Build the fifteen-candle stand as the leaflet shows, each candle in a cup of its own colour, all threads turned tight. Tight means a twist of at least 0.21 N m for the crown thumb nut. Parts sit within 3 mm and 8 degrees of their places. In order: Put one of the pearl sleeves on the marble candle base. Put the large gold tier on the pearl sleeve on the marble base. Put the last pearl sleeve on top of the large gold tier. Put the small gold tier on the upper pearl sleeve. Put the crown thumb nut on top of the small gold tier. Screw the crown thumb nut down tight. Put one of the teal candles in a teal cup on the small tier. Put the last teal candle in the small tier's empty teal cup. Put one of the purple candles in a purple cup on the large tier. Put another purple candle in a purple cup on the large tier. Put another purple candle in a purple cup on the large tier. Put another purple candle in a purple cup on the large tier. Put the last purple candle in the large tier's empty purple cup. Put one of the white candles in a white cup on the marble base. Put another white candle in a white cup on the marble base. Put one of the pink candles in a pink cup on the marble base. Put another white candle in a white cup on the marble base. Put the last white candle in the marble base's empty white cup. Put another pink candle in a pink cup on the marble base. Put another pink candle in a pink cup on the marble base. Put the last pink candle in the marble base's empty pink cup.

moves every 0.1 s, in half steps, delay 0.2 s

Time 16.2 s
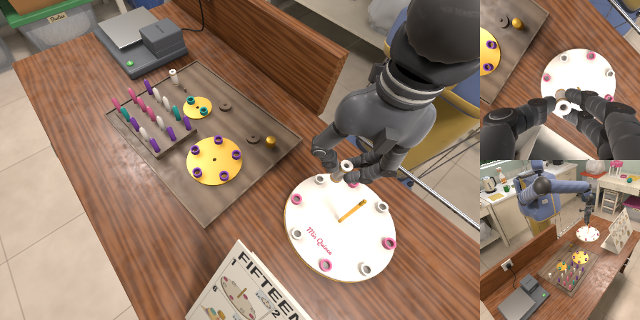C560 R549592297500600500597500475009t500484676i515516678m485514678e514473395

R537488461
R520494481
hold
hold
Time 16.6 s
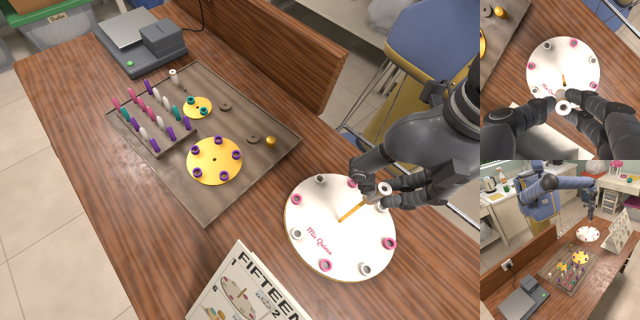C560 R557590288500600501597500474009t500484676i515516678m485514678e519473386

R506512509497500497500
R509528514496500493500
R507532513496500493500
R506526507
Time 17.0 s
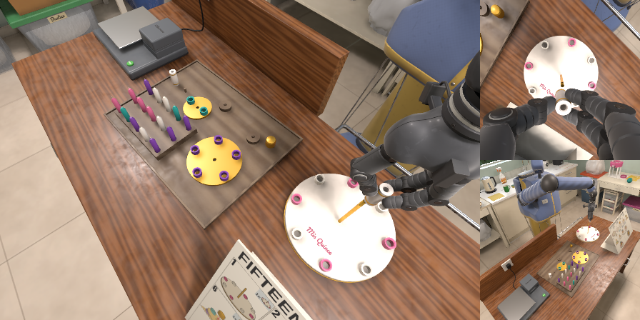C560 R558593290502600499597497474009t500484676i515516678m485514678e516476388

R505520503e494512499
R504520501
R504526499
R502540500
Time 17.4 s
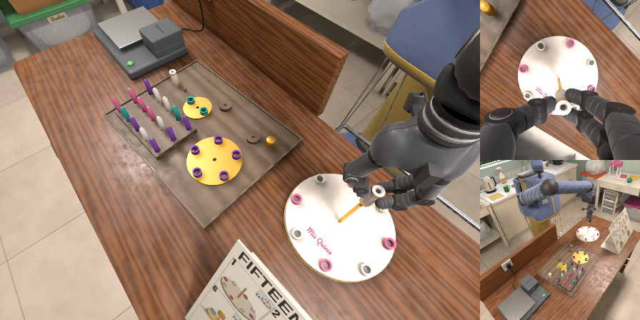C560 R558598291504600498597496474009t500484676i515516678m485514678e514479388

R502558500
R502574502e485548481
R502582500e485552479
R504580499e485554479
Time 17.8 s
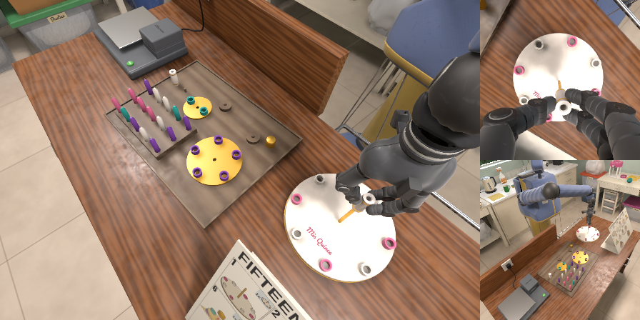C560 R558611291504600498597496474009t500484676i515516678m485514678e512487385

R504574499e486552483
R502566502e488548484
R504548499e492536490
R504528499e495520495
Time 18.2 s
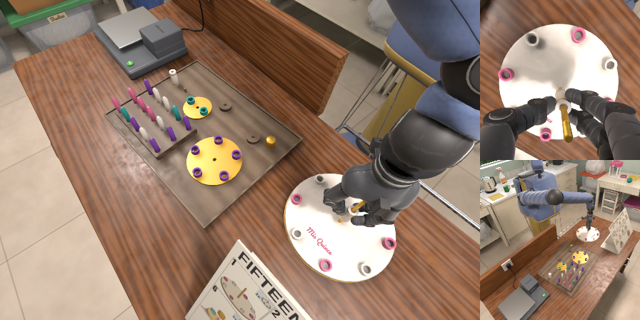C560 R558628291504600499597496474009t500484676i515516678m485514678e509498380

R502512500
R502502500
hold
hold
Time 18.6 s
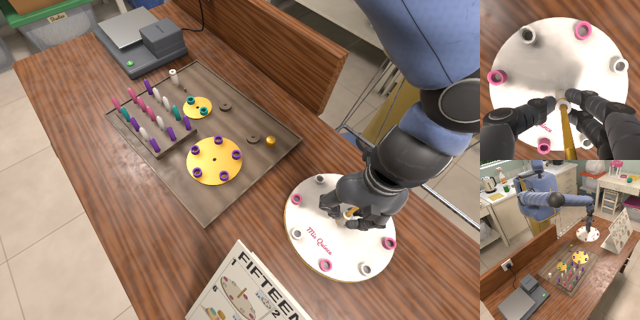C560 R558632291504600498597496474009t500484676i515516678m485514677e509500379

hold
hold
R504500499
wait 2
R502498500t500505499i500495499m500497499
R502496500t500502500i500498500m500499500
Rt500499500i500501500m500501500
Rt500498500i500502500m500502500
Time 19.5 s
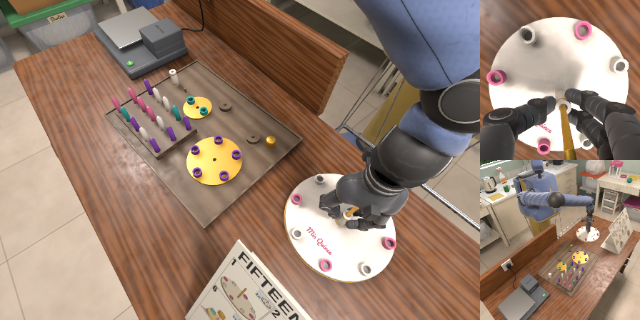C560 R558632291504600498597496474009t500484677i515516678m485514678e509500379

Rt500497499i500503499m500503499
Rt500496500i500504500m500504500
R502492500t500494500i500506500m500507500
R502486500i500504500
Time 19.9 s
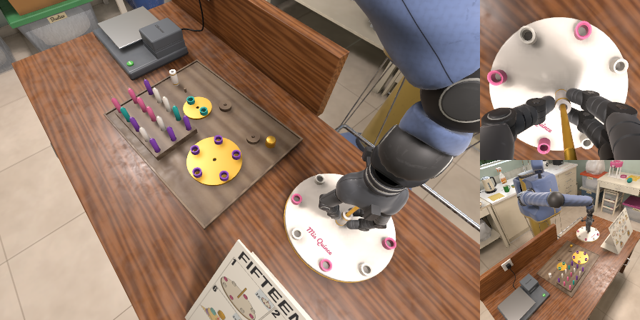C560 R558632291504600498597496474015t500481676i515519678m485517677e509500379

R502480500t500489500i500510500m500512500
R504476499t500482500i500517500m500518501
R504466499t500476500i500523500m500524500
R502456500t500474500i500526500m500526500
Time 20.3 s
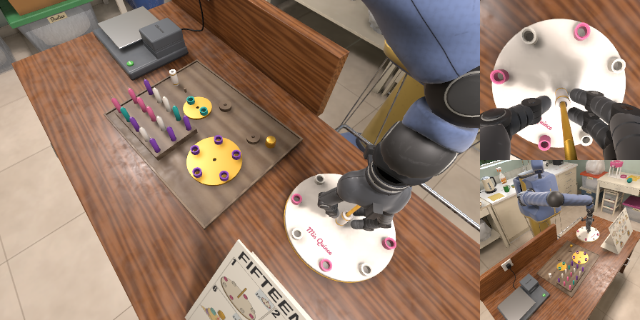C560 R558629291504600498597496474034t500471677i515528678m485527678e509498381

R500446500t500474500i500527500m500527500
R500442500t500475500i500527500m500527500e507466515
R500440500502502500500t500475500i500522500m500526500e509462514
R498438500t500481500i500518500m500522500
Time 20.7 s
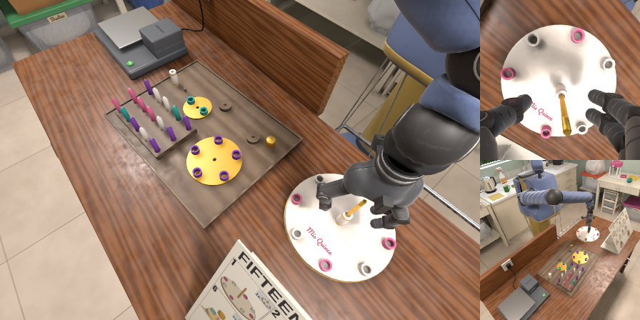C560 R558619291504600498597496474098t500439677i515560679m485559679e510491384

R495438503t500488499i500514499m500513499
R493440504500502500500t500493499
R485444507500504500500t500495500
R476452511500504502500t500497500m500501500
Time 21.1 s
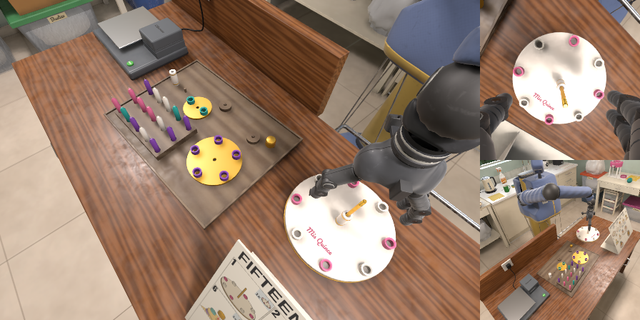C560 R557606291504600498596495473146t500416677i515583678m485584678e511484388

R465478520502506502500t500501500i500501500e494484530
R456504524502508500500t500501500
R452518525502510500500
R450520525500510502500
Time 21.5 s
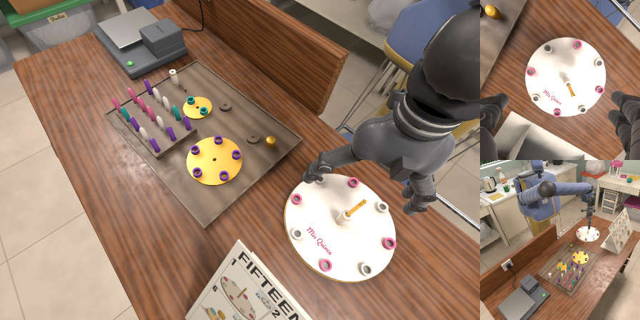C560 R550599295504600498595496469150t500413677i515586678m485586678e510480395

R452520525500508502500
R454520524500508502500
R454520524500510502500
R452520525502510502500e483514526
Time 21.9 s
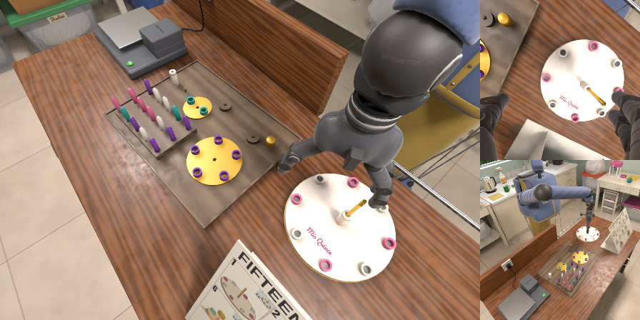C560 R539604301504600498593496463151t500413677i515586678m485586678e505484402

R452520525502508502500e485512526
R454518524500508502500e484514528
R452520525500510502500e482518529
R452518525500510502500e484518528
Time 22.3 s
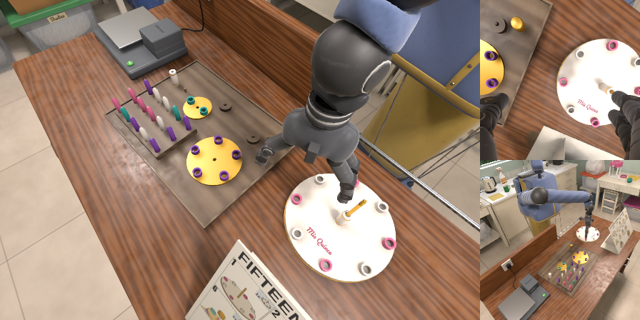C560 R528609306503600499590497457151t500413677i515586678m485586678e502487408

R452520525500510502500e486516528
R452520525500510502500
R454518524500508502500
R454520524500508502500
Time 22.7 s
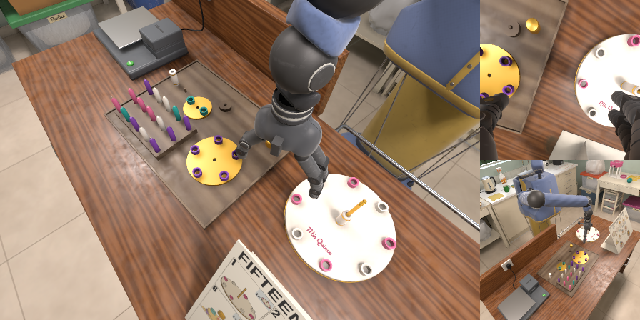C560 R517613312502600499587498450151t500413677i515586678m485586678e498490415

R452520525500510502500
R452518525500510502500
R452518525500508502500
R454520524500508502500e490516521
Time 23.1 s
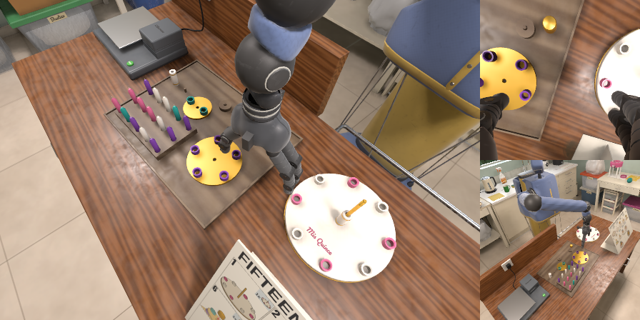C560 R506618318502600499583498444151t500413677i515586678m485586678e495494421

R452520525500510502500e490516521
R452518525500510502500e490518521
R452520525500508502500e490520519
R452520525500508502500e490520519
